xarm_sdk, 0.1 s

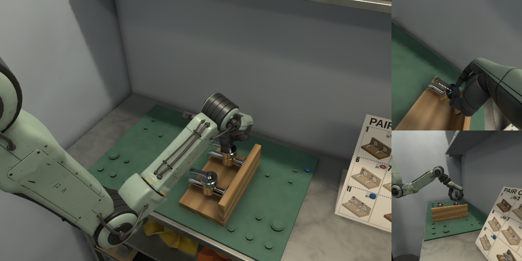R 623 -46 126, 0 0 -100, 98 18 1, 2, tips 24 41 128, 24 70 131, 8 54 76, -14 51 67. Base. Camera 7 -443 841, 56 49 -66, 64 -77 -3
arm.set_servo_cartesian([623.2, -45.5, 126.2, 179.7, -0.2, 100.3])
arm.set_gripper_position(11)
arm.move_thumb(23.6, 41.4, 128.4)
arm.move_index(24.2, 70.0, 130.8)
arm.move_middle(8.4, 54.0, 76.0)
arm.move_ring(-13.6, 51.5, 66.9)
base.move(0.0, 0.0, 0.0)

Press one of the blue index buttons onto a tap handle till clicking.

arm.set_servo_cartesian([623.2, -45.6, 122.9, 179.7, -0.1, 100.3])
arm.set_gripper_position(0)
arm.move_thumb(24.1, 46.1, 126.0)
arm.move_index(25.2, 66.1, 128.6)
arm.move_middle(8.4, 53.2, 76.7)
arm.move_ring(-13.6, 50.6, 67.4)
base.move(-0.1, 0.0, 0.0)
